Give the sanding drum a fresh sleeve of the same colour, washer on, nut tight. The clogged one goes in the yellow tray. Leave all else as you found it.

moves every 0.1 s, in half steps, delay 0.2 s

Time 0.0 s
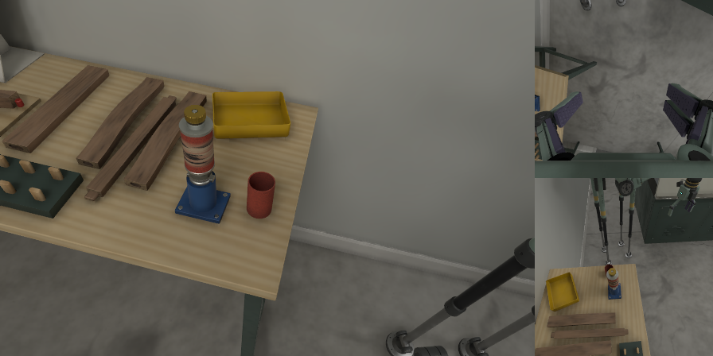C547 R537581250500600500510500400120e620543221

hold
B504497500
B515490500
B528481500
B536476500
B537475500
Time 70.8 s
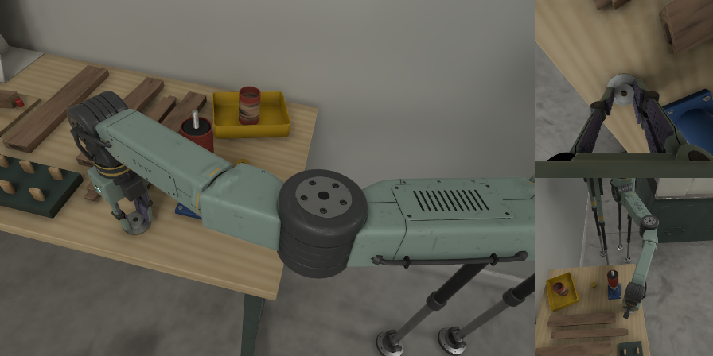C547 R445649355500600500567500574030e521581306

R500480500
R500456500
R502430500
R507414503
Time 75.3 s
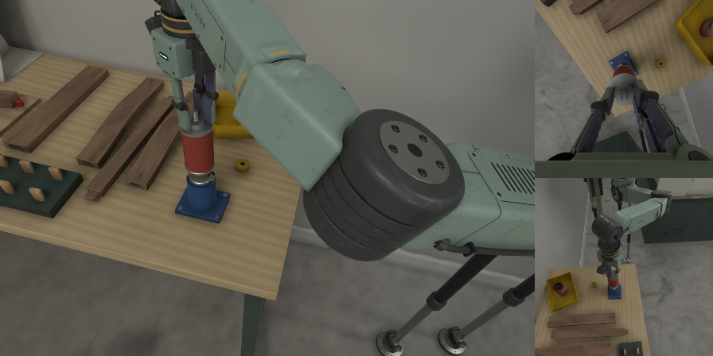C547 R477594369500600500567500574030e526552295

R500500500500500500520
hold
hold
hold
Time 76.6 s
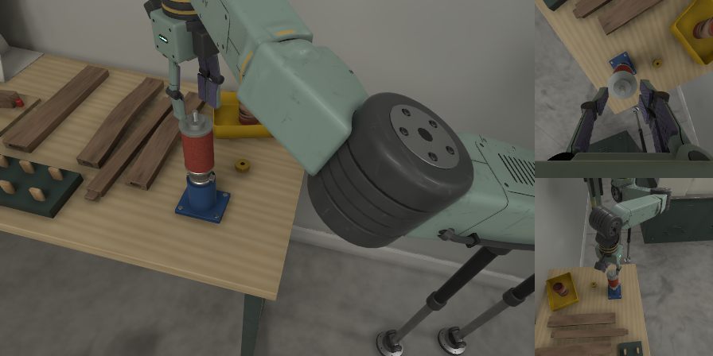C547 R478586371496600503567500574050e528547295

R534500553521500529500
R534502553523500528500
R531504549523500528500
R530510545521502529500
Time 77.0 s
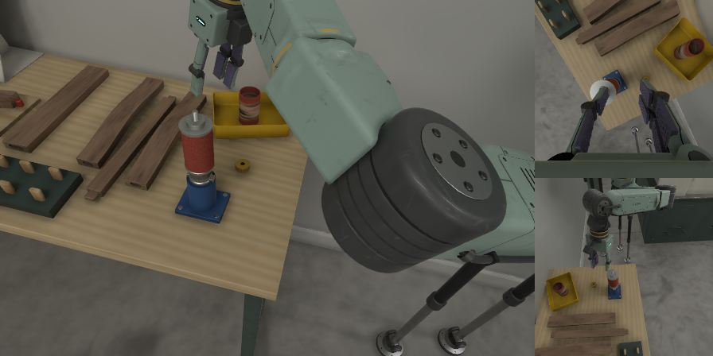C547 R484583381478596516566503575050e529548289

R533530549516502520500
R538550554
R530568544500500498500
R519580525494500489500
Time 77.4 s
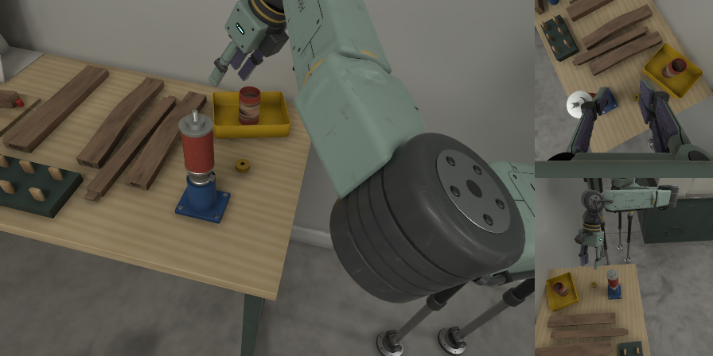C547 R492588393459586530566505575050e529550287

R510578510486500480500
R507576503479500473500
R506574501478500469500
R504576499478500469500
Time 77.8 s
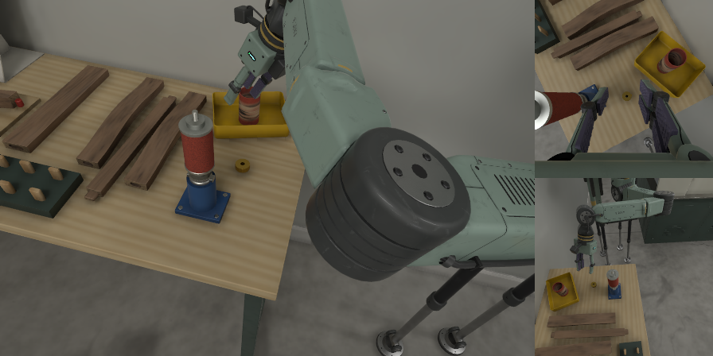C547 R496603398466591525566504575050e526554293

R502576498479502471500
R502578498479500471500
R502582498482500479500
R502584500487500486500
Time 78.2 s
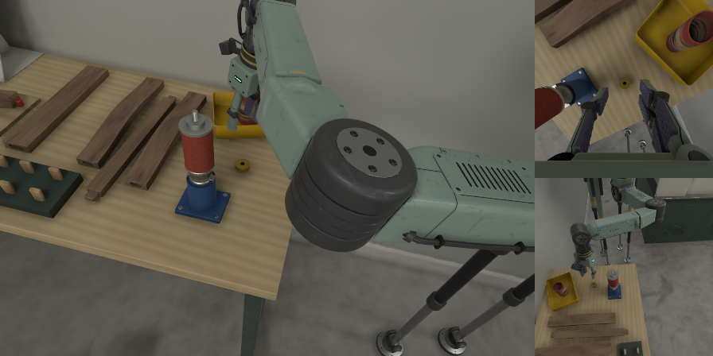C547 R497621398491599508567501574050e522563306

R502570500495500493500
R500548500e497532505
R500524500
R500508500
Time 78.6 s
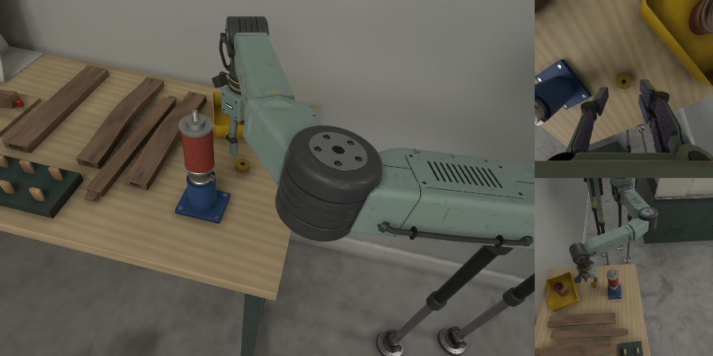C547 R497637397501600500567500574050e521571311

hold
hold
hold
hold
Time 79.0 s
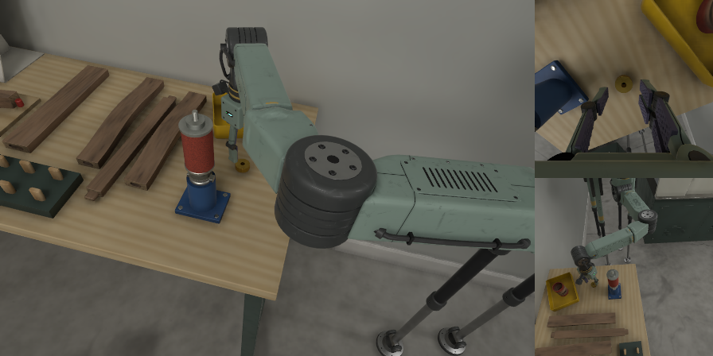C547 R497639397500600500567500574050e521572310

hold
R500516500
R500532500
R500542500
R500542500500500500494
R500536500
R500526500
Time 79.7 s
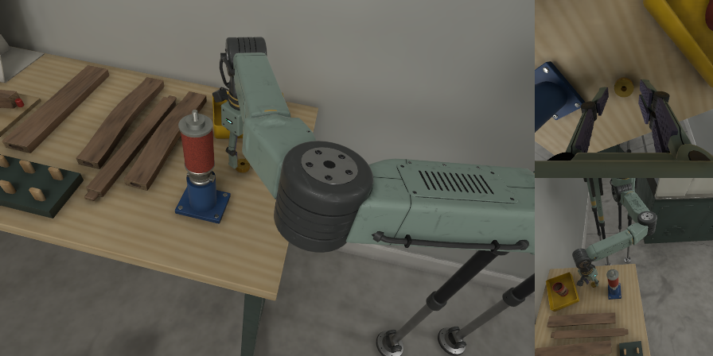C547 R497645397500600500567500574050e520575311

R500512500
R500504500
hold
R502500500500500500460
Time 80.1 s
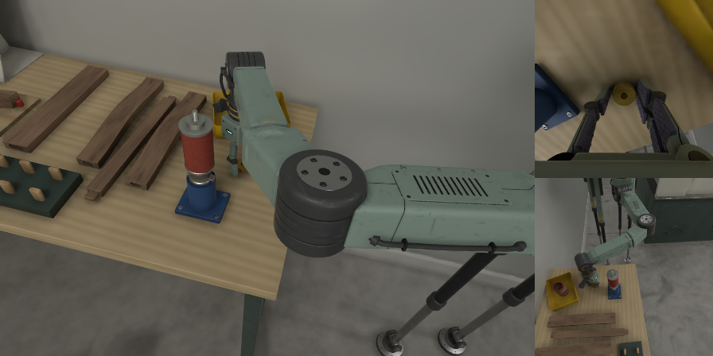C547 R497651397500600500567500574044e520577311

R502500500500500500460
R500500500500500500460
R498500500500500500460
R500500500
hold
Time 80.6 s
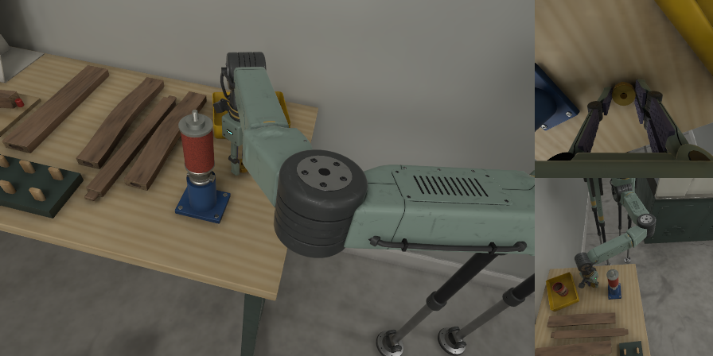C547 R497651397500600500567500574033e520577311

hold
hold
hold
hold
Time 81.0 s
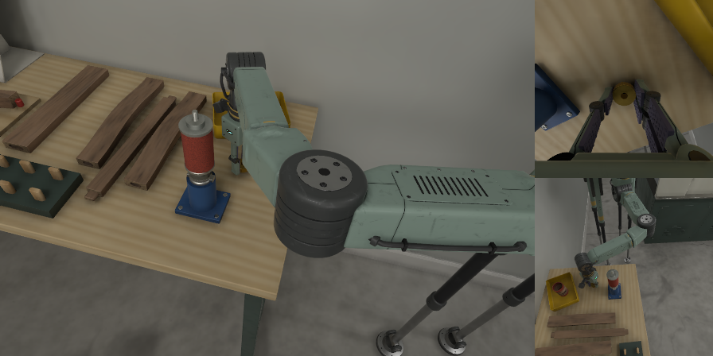C547 R497651397500600500567500574033e520577311

R500476500
R500450498
R497424496500492500500
R495408495500482500500
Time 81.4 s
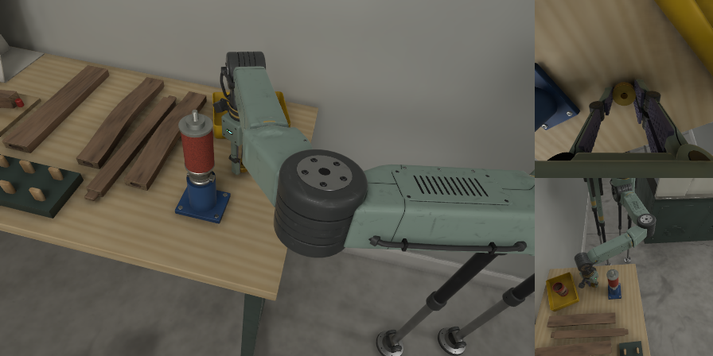C547 R497649397500600500567500574033e520577311

R490398490500474500500
R489398484500466500500
R489400484500462500500
R489400486500464500500
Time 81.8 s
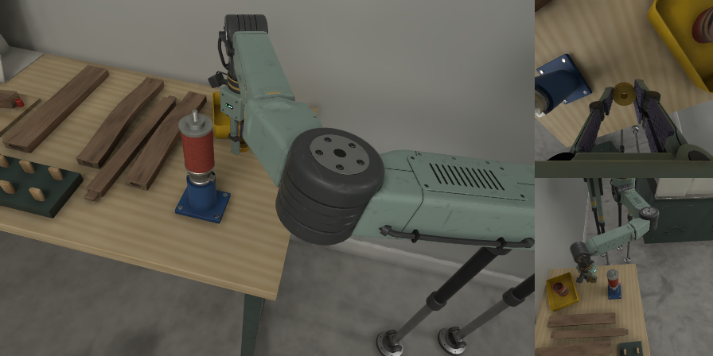C547 R496628396500600501555500583033e521564308

R489398486498464498500
R489400484498462498500
R487404482500462500500
R486412478500464500500
